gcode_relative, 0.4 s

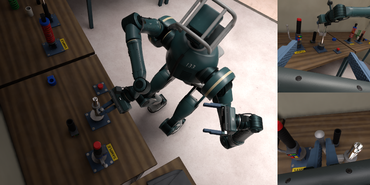R 615 -7 263, 83 -22 -51, -17 -97 16, 10. L 289 302 303, 67 -74 -7, -74 -67 0, 110. Base. Camera 830 344 1227, -37 -30 -88, -76 64 10

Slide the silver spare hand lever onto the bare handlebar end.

T1 G91 G1 X-0.2 Y-0.3 Z-58.3 A0.0 B0.0 C0.0 S0.3
